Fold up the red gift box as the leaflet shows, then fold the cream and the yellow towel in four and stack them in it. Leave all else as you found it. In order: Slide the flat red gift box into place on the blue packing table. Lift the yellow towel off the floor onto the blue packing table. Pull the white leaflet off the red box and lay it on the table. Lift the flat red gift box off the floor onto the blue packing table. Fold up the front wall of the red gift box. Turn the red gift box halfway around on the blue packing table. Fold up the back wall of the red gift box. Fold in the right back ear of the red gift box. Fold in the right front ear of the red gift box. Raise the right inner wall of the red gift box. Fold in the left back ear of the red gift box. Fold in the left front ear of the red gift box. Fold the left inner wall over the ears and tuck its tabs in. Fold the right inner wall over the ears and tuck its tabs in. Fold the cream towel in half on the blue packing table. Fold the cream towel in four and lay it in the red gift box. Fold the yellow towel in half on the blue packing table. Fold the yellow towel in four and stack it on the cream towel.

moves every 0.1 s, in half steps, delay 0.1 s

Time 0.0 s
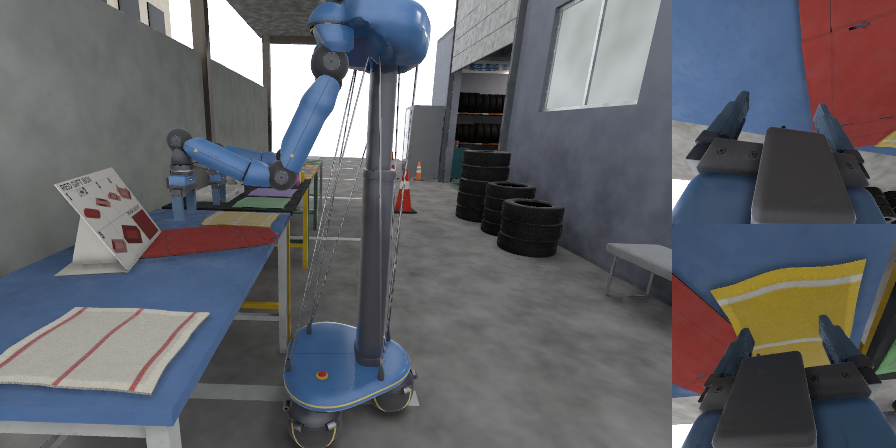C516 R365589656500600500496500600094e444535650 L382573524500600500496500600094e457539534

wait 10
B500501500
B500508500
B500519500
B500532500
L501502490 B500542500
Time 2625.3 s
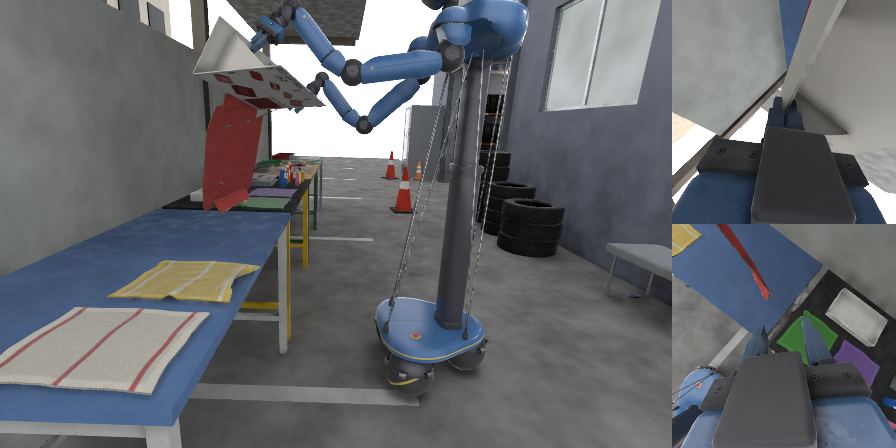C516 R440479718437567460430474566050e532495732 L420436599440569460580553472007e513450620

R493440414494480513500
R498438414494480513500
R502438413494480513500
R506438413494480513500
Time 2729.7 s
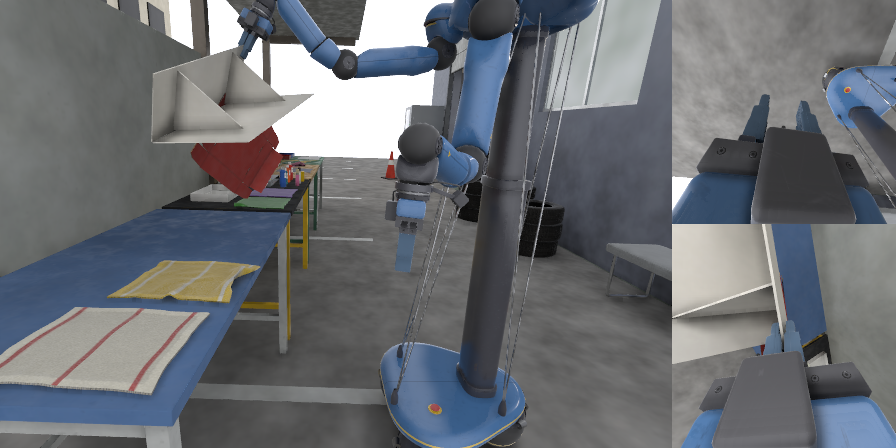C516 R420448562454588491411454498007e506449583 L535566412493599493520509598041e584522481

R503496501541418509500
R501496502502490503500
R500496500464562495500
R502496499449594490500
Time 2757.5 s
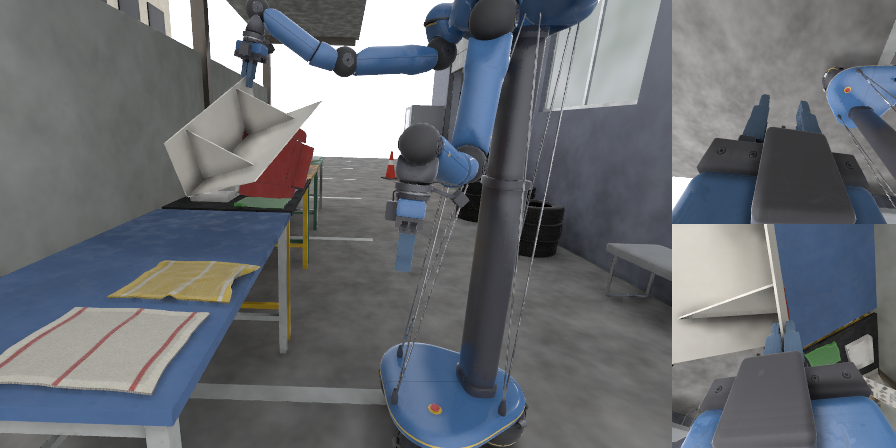C516 R423471566481598500414483549007e505447584 L535566412493599493520509598041e584522481

R503496501480606498500
R503496501480606498500
R502496499481590500500
R502496499494514502500
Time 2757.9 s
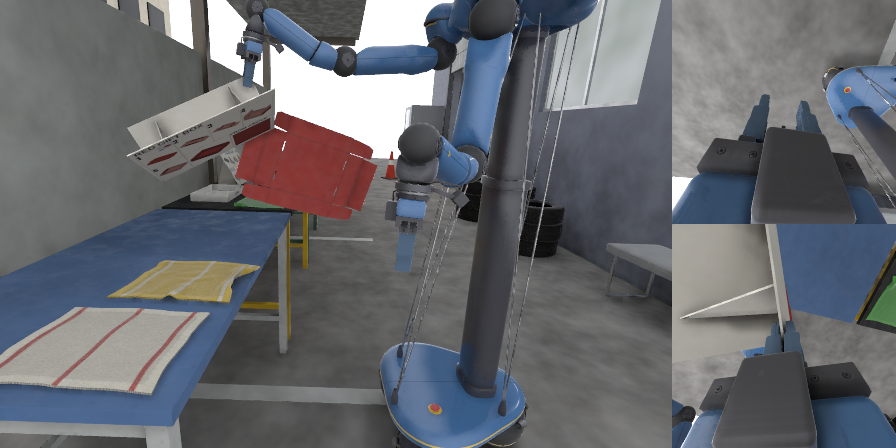C516 R423471566481598500474495596007e505446584 L535566412493599493520509598041e584522481

R503496501510434501500
R502496499517396501500
R503496501520392502500
R501496502520396502500
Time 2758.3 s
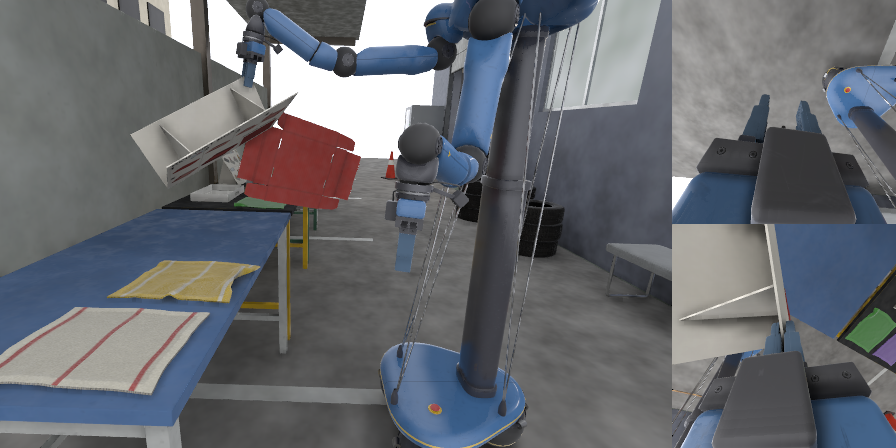C516 R424471566481598499421485560007e505447584 L535566412493599493520509598041e584522481

R500498500520398502500
R502496499520396502500
R502496499520396502500
R503496501520396502500
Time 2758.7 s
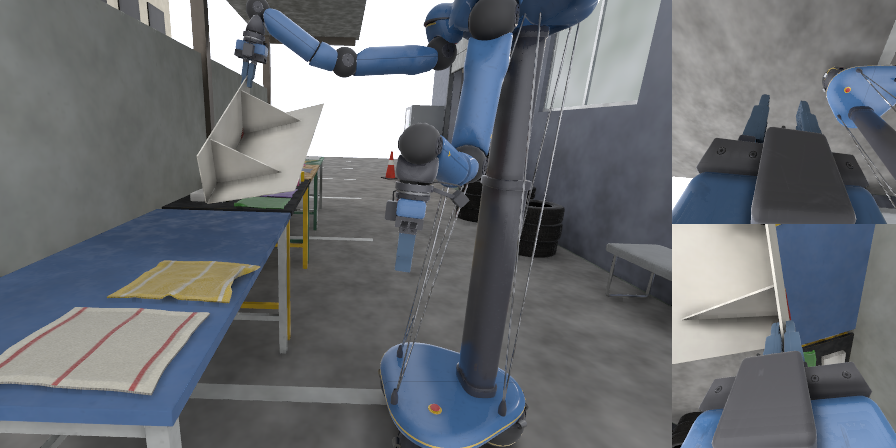C516 R423471566481598499403481482007e505447584 L535566412493599493520509598041e584522481

R503496501520396502500
R503498501520394502500
R503498501519408500500
R503496501504486500500
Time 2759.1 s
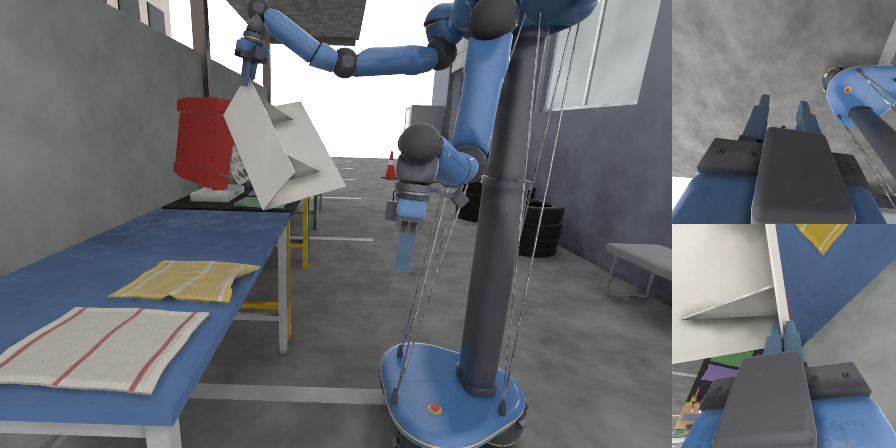C516 R424471566481598499445489417007e505447584 L535566412493599493520509598041e584522481

R502494499487568499500
R502496499478604499500
R501496502481606500500
R503498501483604499500
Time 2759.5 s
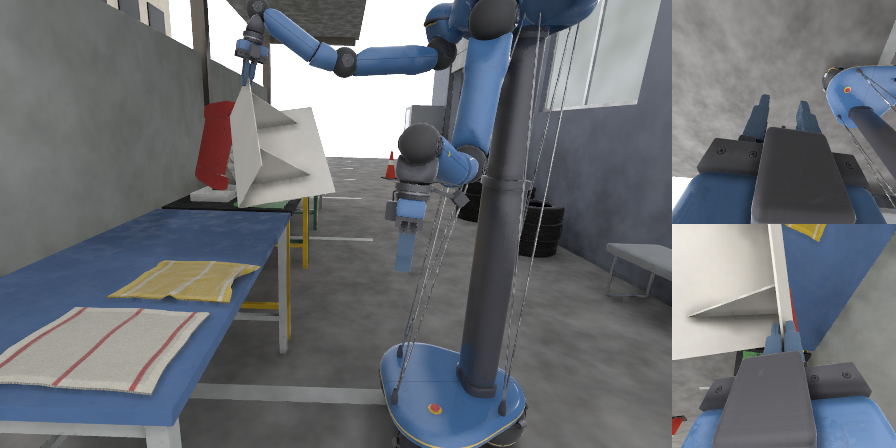C516 R423471566481598499407481470007e505447584 L535566412493599493520509598041e584522481

R503496501480604498500
R502496499478602499500
R501496502478604499500
R503498501480604498500
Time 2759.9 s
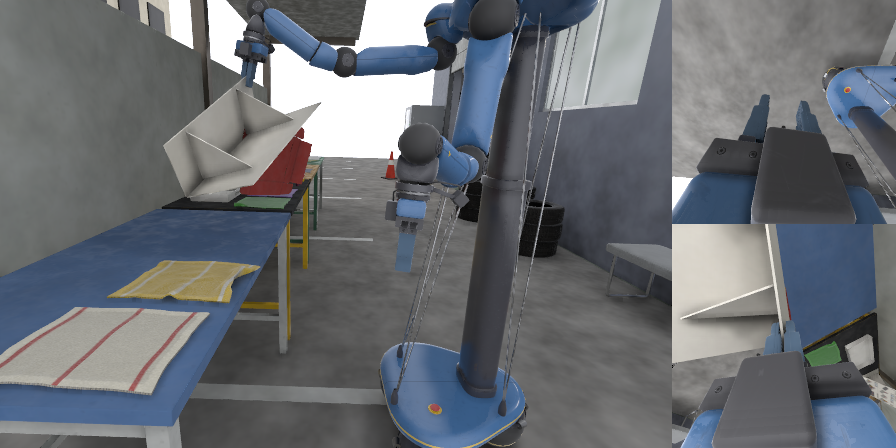C516 R423471566481598499414483549007e505447584 L535566412493599493520509598041e584522481

R503496501480606498500
R502496499478606499500
R502496499481590500500
R503496501496514500500
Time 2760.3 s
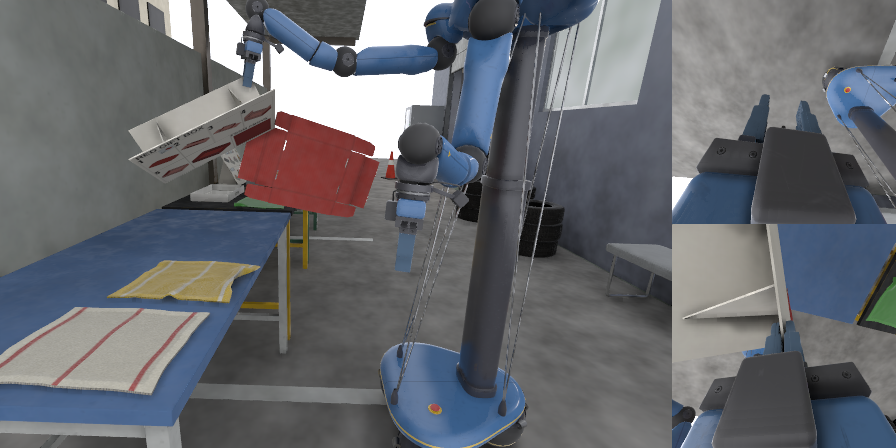C516 R423471566481598500474495596007e505446584 L535566412493599493520509598041e584522481

R503496501510434501500
R503496498517396501500
R503496501520392502500
R503496501520396502500
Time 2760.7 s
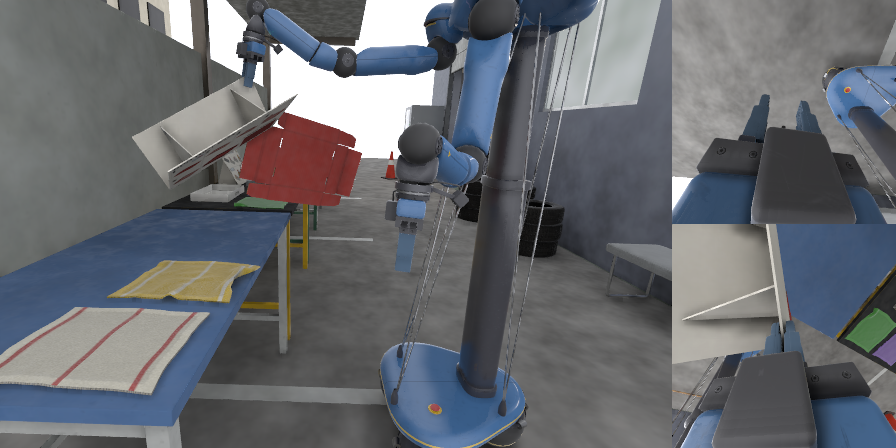C516 R424471566481598499421485560007e505447584 L535566412493599493520509598041e584522481

R500496500520398502500
R500496500520396502500
R502496499520396502500
R503496501520394502500
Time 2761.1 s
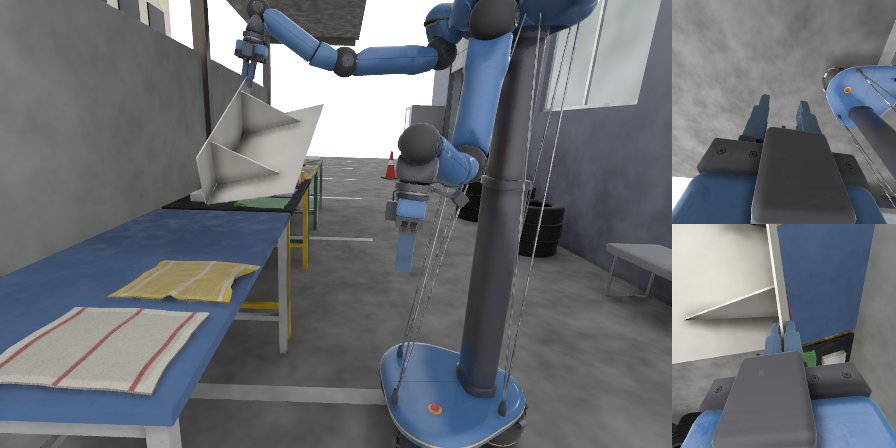C516 R423471566481598499403481482007e505447584 L535566412493599493520509598041e584522481

R503498501522394501500
R503498501522396501500
R502496499517410501500
R502496499503486501500
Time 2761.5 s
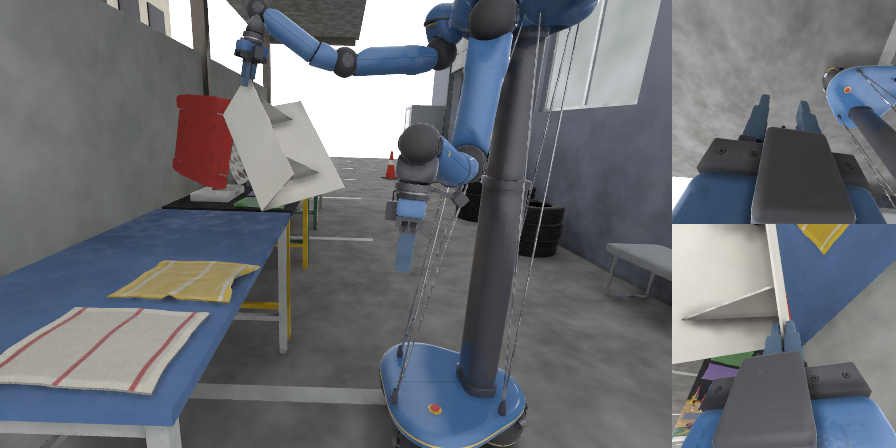C516 R423471566481598499445489418007e505447584 L535566412493599493520509598041e584522481

R503496501487566499500
R503496501480602498500
R501496502481608500500
R503496501481604500500
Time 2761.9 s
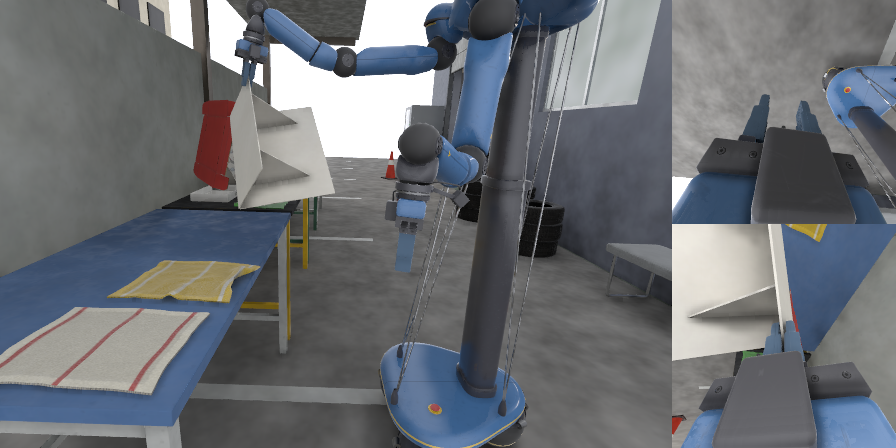C516 R423471566481598499406482470007e505447584 L535566412493599493520509598041e584522481

R503496501480602498500
R503496501480604498500
R503496501480606498500
R502498499480606498500
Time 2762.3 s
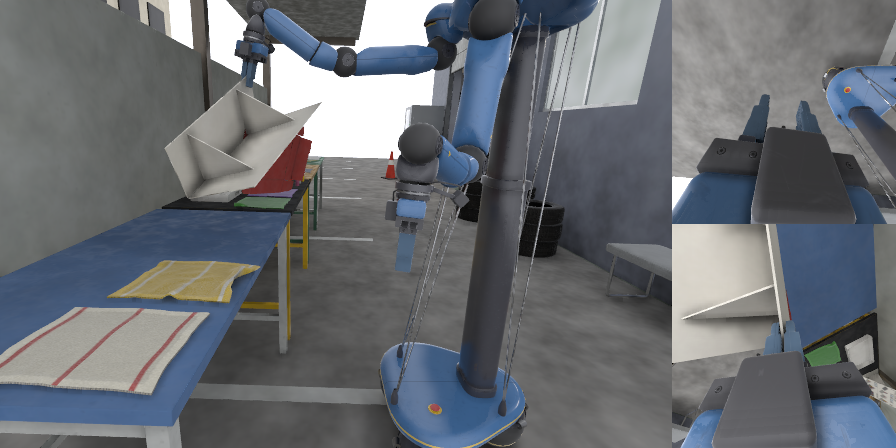C516 R423471566481598500414484549007e505447584 L535566412493599493520509598041e584522481

R502498499478604499500
R503496501478604499500
R503494501481592500500
R503496501496516500500
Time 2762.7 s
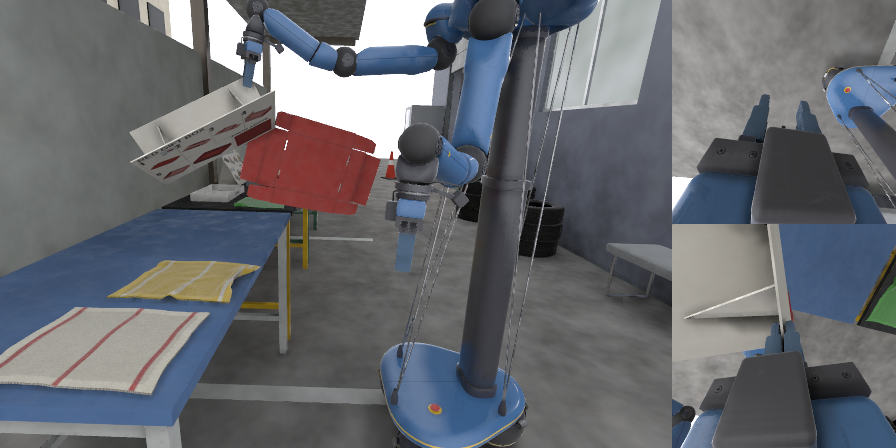C516 R423471566481598500474495596007e505446584 L535566412493599493520509598041e584522481

R502496499511432502500
R502496499517394501500
R501496502520392502500
R501496502520396502500
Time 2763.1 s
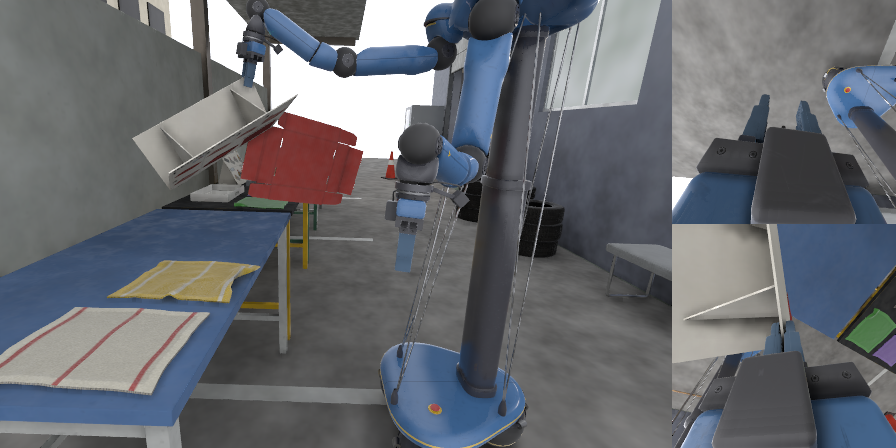C516 R423471566481598499427487568007e505447584 L535566412493599493520509598041e584522481

R502498499520398502500
R502496499520396502500
R502496499520394502500
R503496501520394502500
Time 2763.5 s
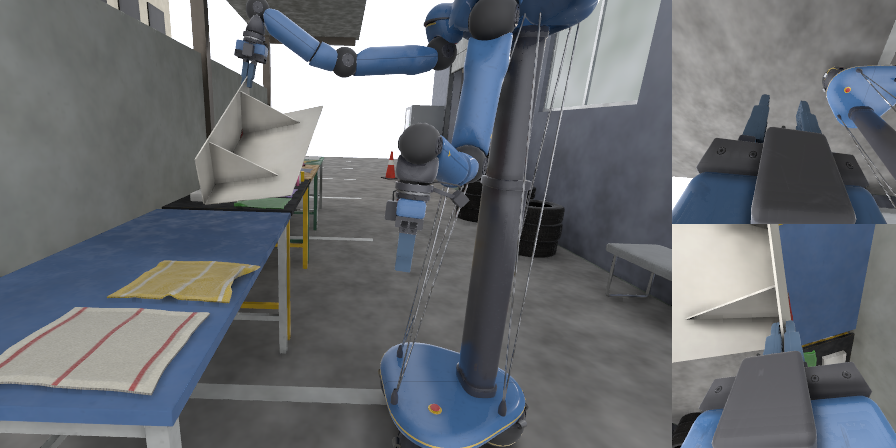C516 R423471566481598499403481482007e505447584 L535566412493599493520509598041e584522481

R503496501520402502500
R503496501513440501500
hold
R502498499500498500500
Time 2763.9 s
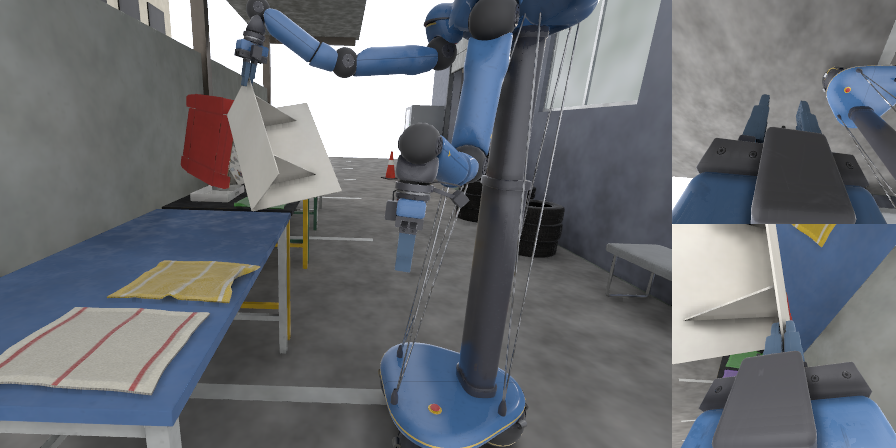C516 R423471566481598499423484438007e505447584 L535566412493599493520509598041e584522481

hold
R503496501502500499500
hold
hold
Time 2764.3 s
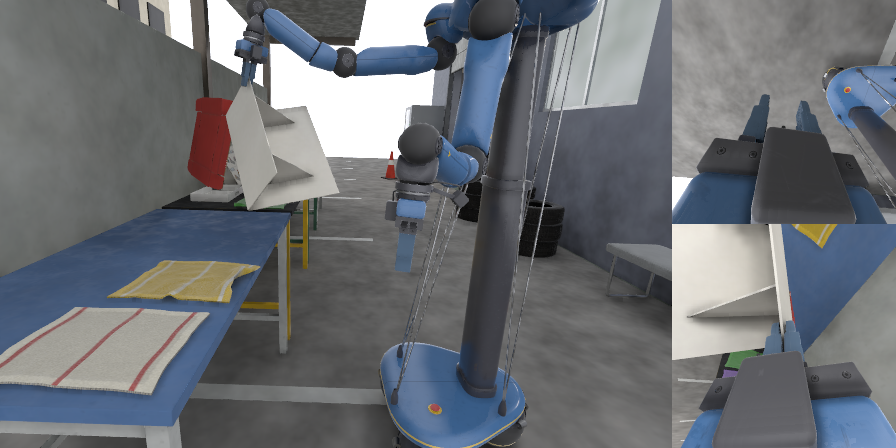C516 R423471566481598499423485438007e505447584 L535566412493599493520509598041e584522481

hold
hold
hold
hold
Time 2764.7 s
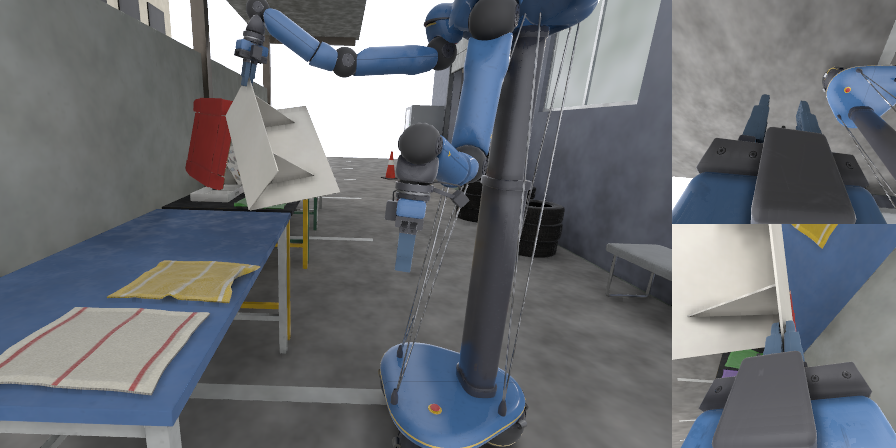C516 R423471566481598499423485438007e505447584 L535566412493599493520509598041e584522481

hold
hold
hold
hold
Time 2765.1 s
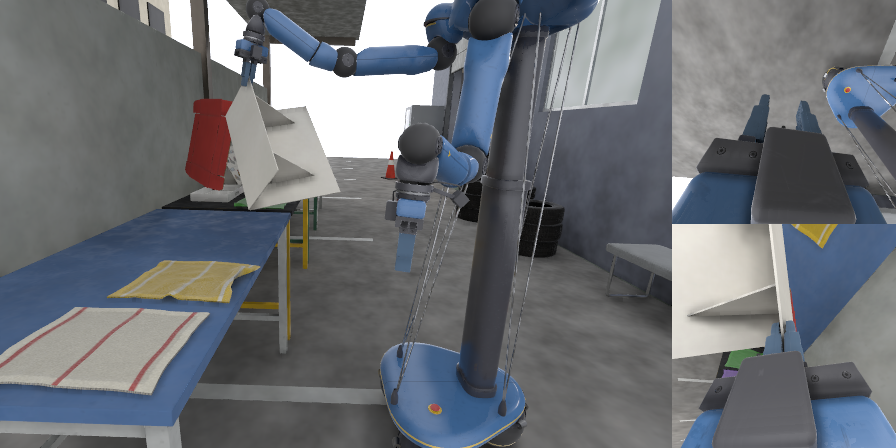C516 R423471566481598499423485438007e505447584 L535566412493599493520509598041e584522481

hold
R501496502500498500500
hold
hold
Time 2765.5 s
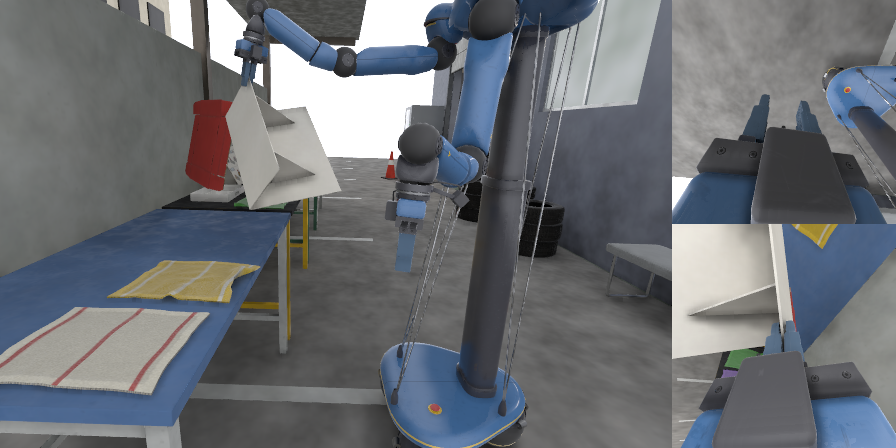C516 R423471566481598499423485438007e505447584 L535566412493599493520509598041e584522481

hold
hold
hold
hold
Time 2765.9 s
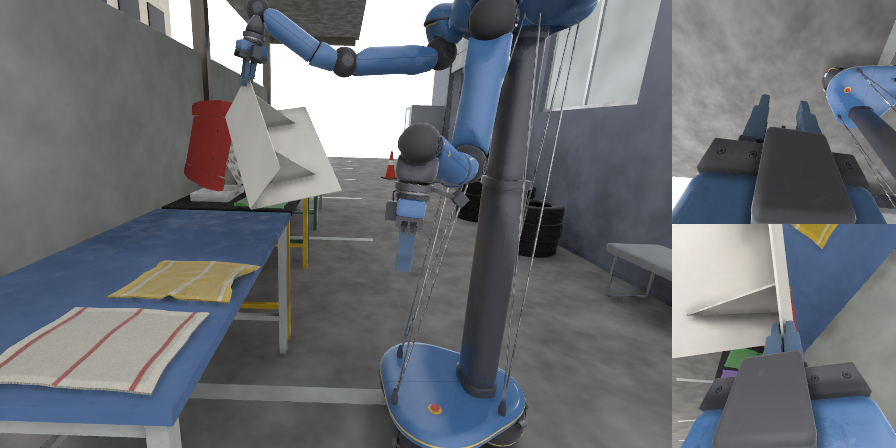C516 R423471566481598499423485438007e505447584 L535566412493599493520509598041e584522481

hold
hold
hold
hold
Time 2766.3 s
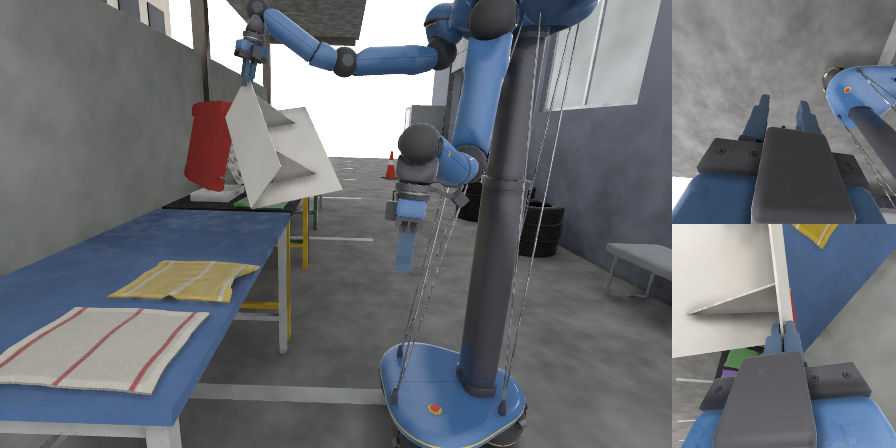C516 R423471566481598499423485438007e505447584 L535566412493599493520509598041e584522481

hold
hold
hold
hold
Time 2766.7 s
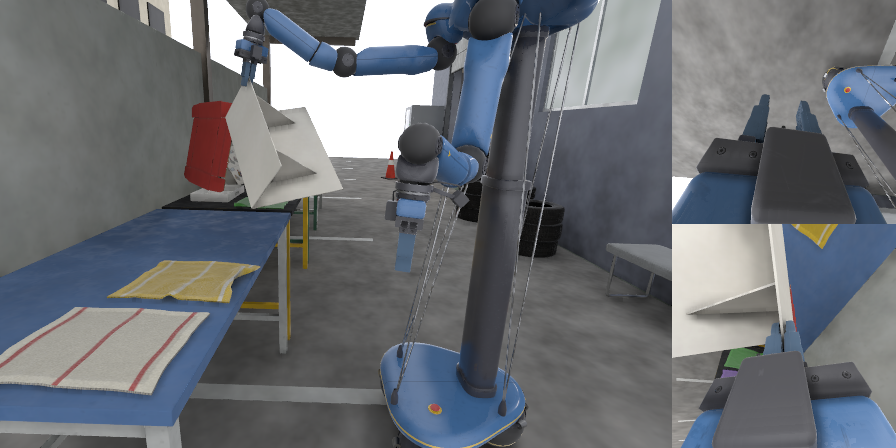C516 R423471566481598499423485438007e505447584 L535566412493599493520509598041e584522481

hold
hold
hold
hold
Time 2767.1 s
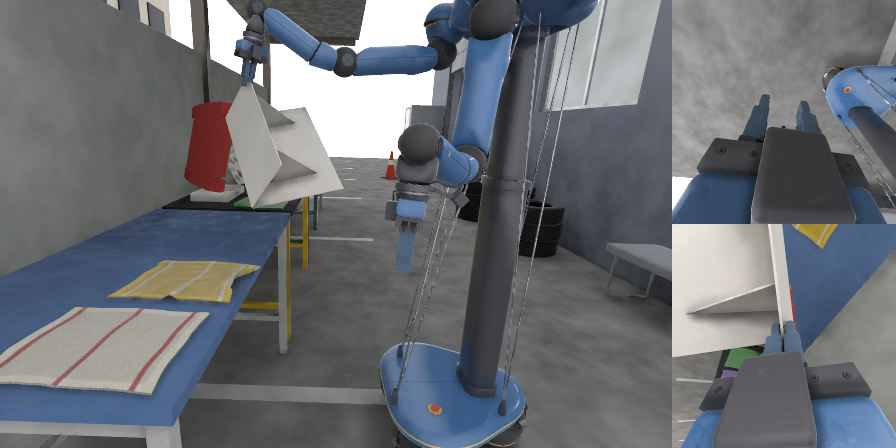C516 R423471566481598499423485438007e505447584 L535566412493599493520509598041e584522481

hold
hold
hold
hold
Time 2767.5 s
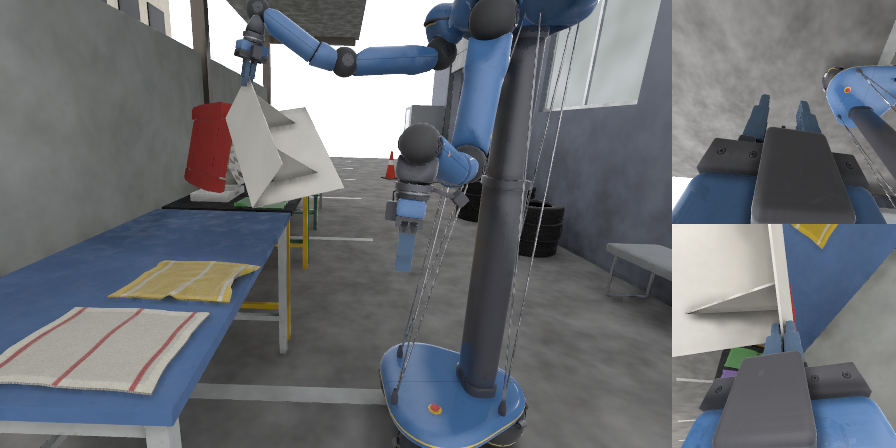C516 R423471566481598499423485438007e505447584 L535566412493599493520509598041e584522481

hold
hold
hold
hold
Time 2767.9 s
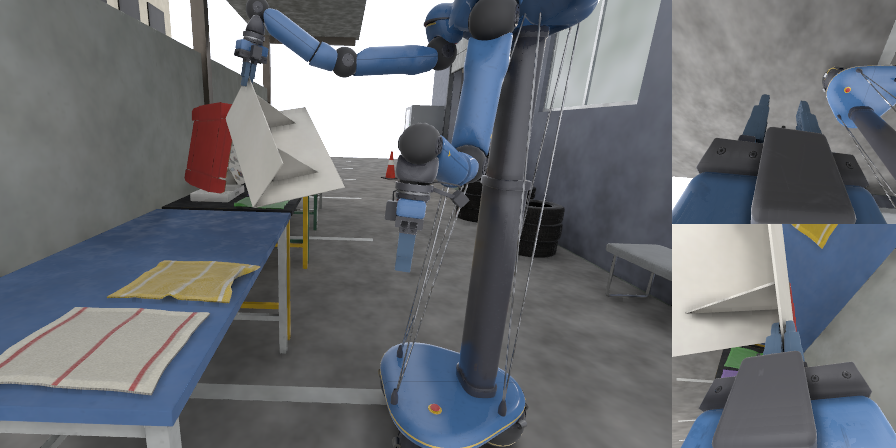C516 R423471566481598499423485438007e505447584 L535566412493599493520509598041e584522481

hold
hold
hold
hold
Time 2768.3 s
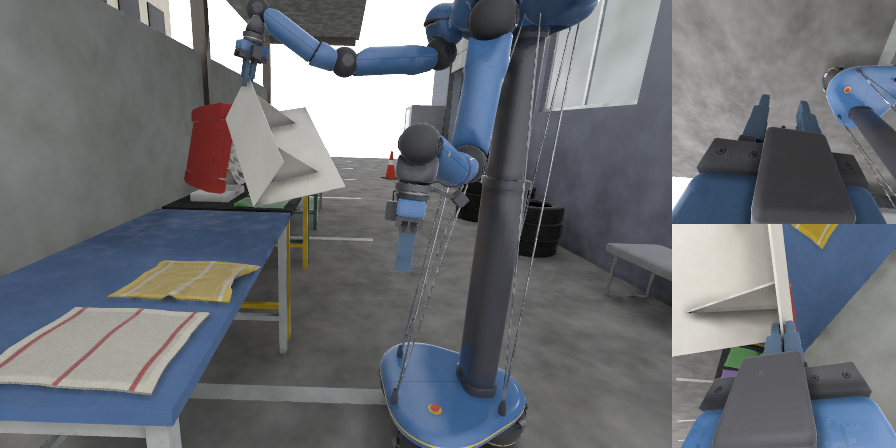C516 R423471566481598499423485438007e505447584 L535566412493599493520509598041e584522481

hold
hold
hold
hold
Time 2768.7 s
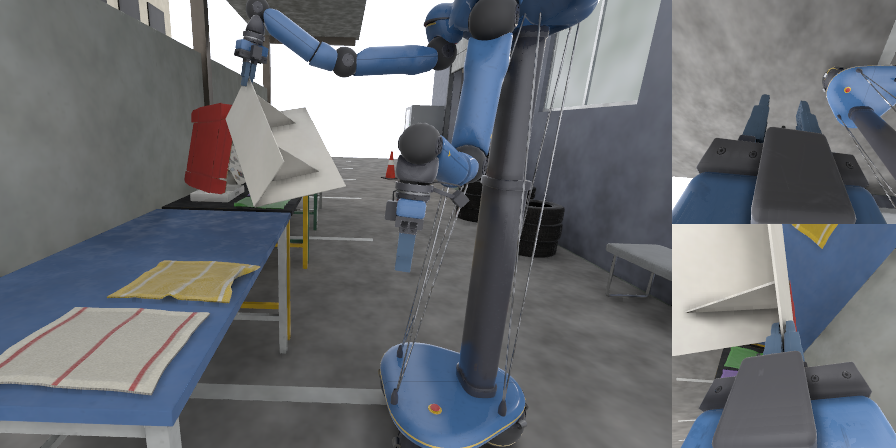C516 R423471566481598499423485438007e505447584 L535566412493599493520509598041e584522481

hold
hold
hold
hold
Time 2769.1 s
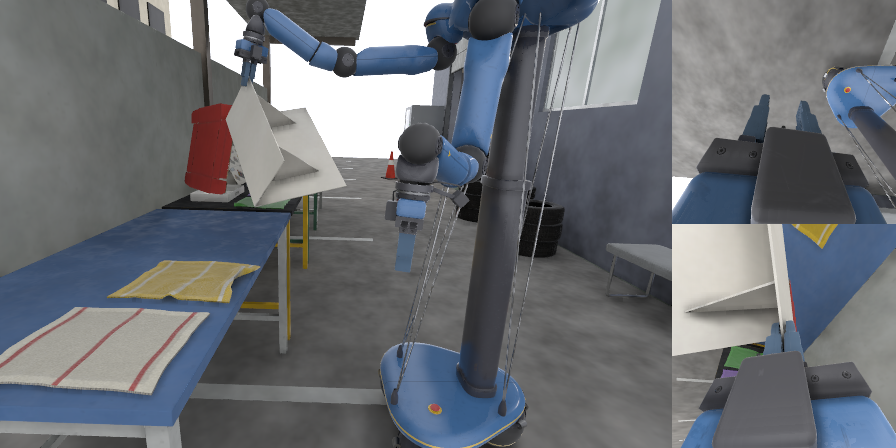C516 R423471566481598499423485438007e505447584 L535566412493599493520509598041e584522481

hold
hold
hold
hold
